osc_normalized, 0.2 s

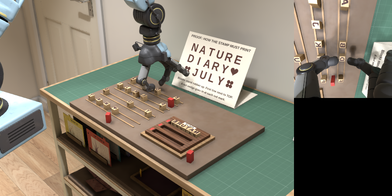R 694 -141 51, 7 -3 -100, 95 -29 8, 23, tips 0 -25 158, 30 125 157, 0 22 160, -30 125 157. Camera -443 -854 695, 74 49 -46, 53 -84 -5

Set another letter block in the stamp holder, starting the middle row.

[-0.003, -0.005, -0.044, 0.000, 0.007, 0.007, 0.79, 0.000, 0.000, 0.000, 0.000, 0.000, 0.000, 0.000, -0.016, 0.000, 0.000, 0.000, 0.000]
